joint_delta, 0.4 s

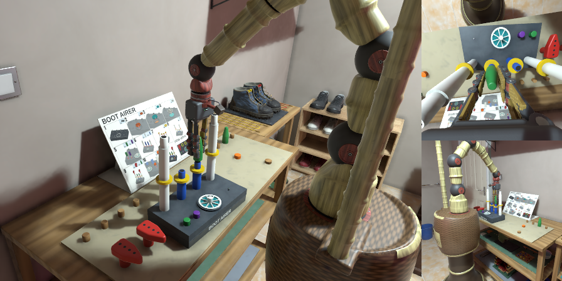R joints -7 -2 34 104 1 44 7, 493 60 221, -1 1 -100, 3 100 1, 30. Torso joints 252. Camera -84 816 741, 51 -73 -45, -80 -60 6

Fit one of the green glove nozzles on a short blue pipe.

R500502504501500492500487
